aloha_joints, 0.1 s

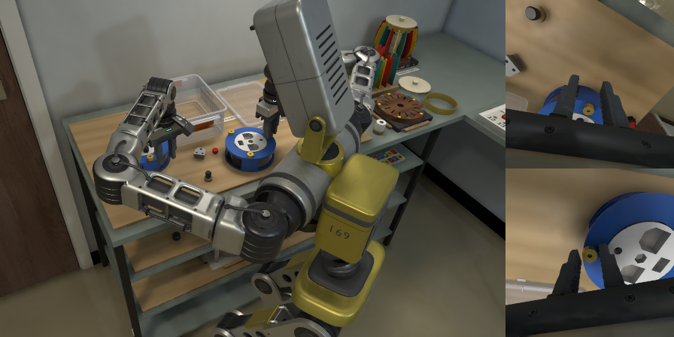R joints 109 79 -103 136 -84 91 -115, 297 -280 904, 0 -1 -100, 13 99 -1, 26. L joints 97 17 -88 87 96 -94 -124, 454 27 934, 0 0 -100, 25 97 0, 30. Torso joints 331. Base. Camera -172 693 1705, 35 -66 -66, -85 -52 7
[1.685, 0.299, -1.534, 1.520, 1.676, -1.646, -2.169, 0.27, 1.904, 1.375, -1.805, 2.381, -1.462, 1.594, -2.013, 0.23, 0.331, 0.000, 0.000, 0.000]

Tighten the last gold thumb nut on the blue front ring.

[1.684, 0.299, -1.534, 1.520, 1.675, -1.646, -2.168, 0.27, 1.908, 1.373, -1.812, 2.376, -1.458, 1.594, -2.513, 0.23, 0.331, 0.000, 0.000, 0.000]
